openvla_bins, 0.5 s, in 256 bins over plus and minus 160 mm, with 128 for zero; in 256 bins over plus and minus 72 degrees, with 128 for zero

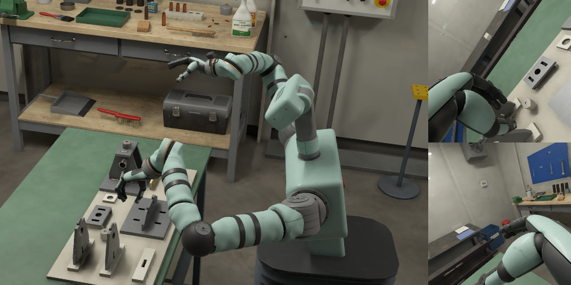R -131 -233 2084, -90 43 -3, -31 -58 76, 81, tips 13 -10 103, 18 89 104, 3 90 105. L -245 164 1849, -17 90 39, 97 22 -9, 25, tips 12 -20 104, 18 -57 105, 3 -58 105. Base. Camera 1241, 6 -87 -49

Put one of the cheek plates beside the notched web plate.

128 128 128 128 128 128 255 128 128 128 128 128 128 128 128 128 105 152 73 97 124 133 79 128 128 128 128 128 128 128 128 128 128 128 128
